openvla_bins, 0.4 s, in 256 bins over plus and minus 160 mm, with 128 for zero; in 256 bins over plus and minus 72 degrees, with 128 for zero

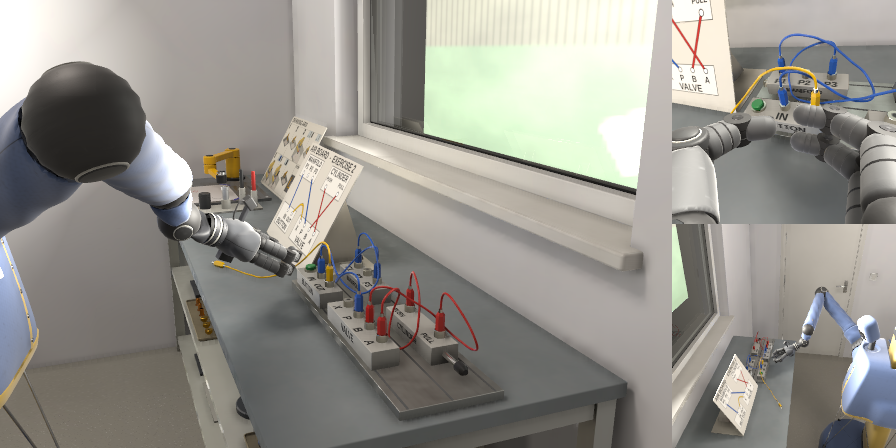R -101 63 1336, 68 27 68, 56 40 -72, 14, tips 0 -19 159, 15 18 160, -15 18 160. Base. Camera 538, -1 -96 -27

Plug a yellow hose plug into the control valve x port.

103 120 162 125 140 159 24 128 128 128 128 128 128 128 128 128 128 128 128
